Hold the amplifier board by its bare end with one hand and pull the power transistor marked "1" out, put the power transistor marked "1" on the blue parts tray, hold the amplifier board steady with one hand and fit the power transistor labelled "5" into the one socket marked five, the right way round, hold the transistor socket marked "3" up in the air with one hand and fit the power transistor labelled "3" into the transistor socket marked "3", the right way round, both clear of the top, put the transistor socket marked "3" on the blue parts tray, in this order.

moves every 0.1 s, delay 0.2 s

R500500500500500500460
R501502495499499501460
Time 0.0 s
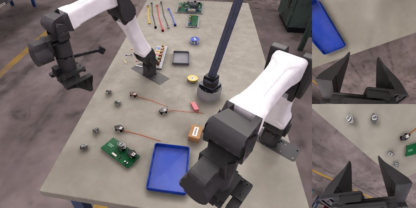C542 R432641431500600500571500430075 L538642327499600500572500430075

R504504486499498503460
R509508471497496506481
R517512456495494509500
R525514446492492510500
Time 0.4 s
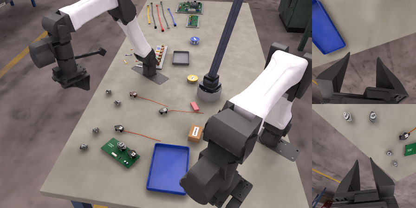C542 R433642425497600498573501432031 L538642327499600500572500430075

R531514442491492510500
R537513442490492509500
R540511444490492508500
R544510448489492507500
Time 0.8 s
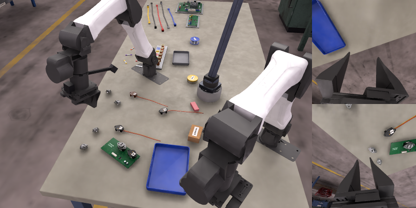C542 R444647404484598485580504440031 L538642327499600500572500430075

R549509450488493506500
R547511456489494505500
R541513464491494504500
R529515475494496502500
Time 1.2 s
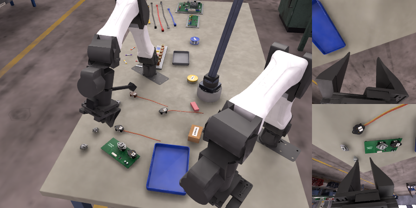C542 R461651385479593469585502447031 L538642327499600500572500430075

R516514486497498501500
R505511494
R501506498
hold
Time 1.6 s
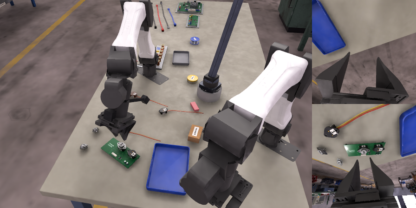C542 R468656378478591464587501451031 L538642327499600500572500430075

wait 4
R499504498499500500500
R499508497
R499512497499500500500
R499513497499500499500
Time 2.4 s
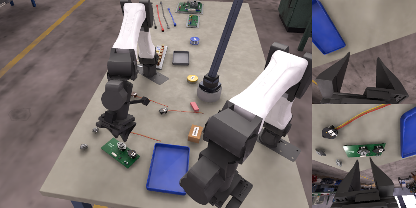C542 R468657378478590463587501451031 L538642327499600500572500430075

R499512497
R499510497499500500500
R499507498
R499505499
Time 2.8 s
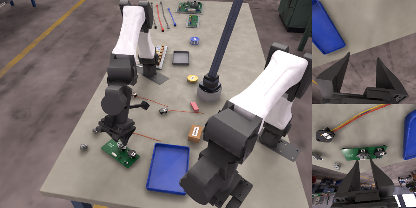C542 R468661377479590462587500451031 L538642327499600500572500430075

hold
hold
R499501500500500500469
hold
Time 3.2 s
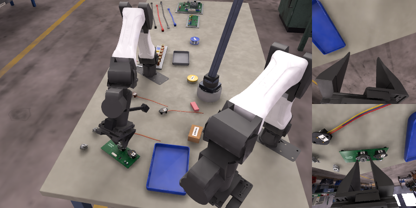C542 R468663376479590462587500451031 L538642327499600500572500430075

hold
hold
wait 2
R500496500 L492504500499504503500
R500490501501500499500 L481509499497509507500
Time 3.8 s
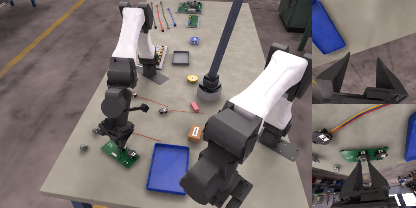C542 R468662376479590462587499450018 L538642327499600500572500430075

R500482505501502497500 L466517500495517513500
R500476510501505493500 L453522503492523517500
R500475519503511486500 L445523507491528520500
R500478528504516479500 L442521510490530521500
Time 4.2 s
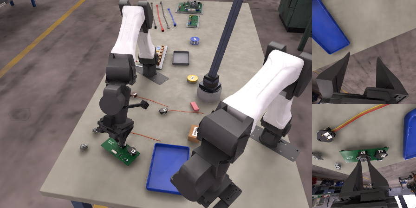C542 R468657378481591464586497448018 L527648327485599496557505418075

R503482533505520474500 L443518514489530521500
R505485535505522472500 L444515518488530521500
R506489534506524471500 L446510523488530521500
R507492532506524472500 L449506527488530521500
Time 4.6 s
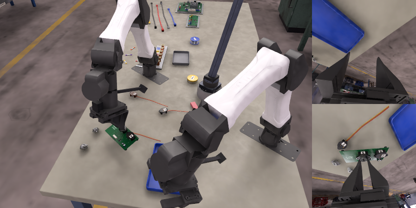C542 R469650390503596471567477429018 L505655332456589494520503402075

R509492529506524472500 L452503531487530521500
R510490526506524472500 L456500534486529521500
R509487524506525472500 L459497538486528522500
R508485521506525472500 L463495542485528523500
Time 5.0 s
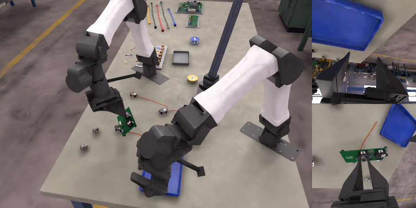C542 R471648401529592474530465411018 L487657343432573502483487402075

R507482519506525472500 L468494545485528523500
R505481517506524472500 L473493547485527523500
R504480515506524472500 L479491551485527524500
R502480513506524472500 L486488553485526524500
